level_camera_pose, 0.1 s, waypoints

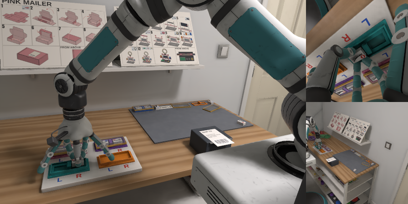R -224 405 553, 0 100 0, -36 0 93, 23, tips 0 -18 147, 102 -33 138, 12 16 147, -11 16 147, -102 -33 138. Base. Camera 453, 1 34 94, 100 -4 0
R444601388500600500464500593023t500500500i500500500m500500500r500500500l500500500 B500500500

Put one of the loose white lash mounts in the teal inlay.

R444602388500600500464500593023t500499500m500501500r500501500l499500499
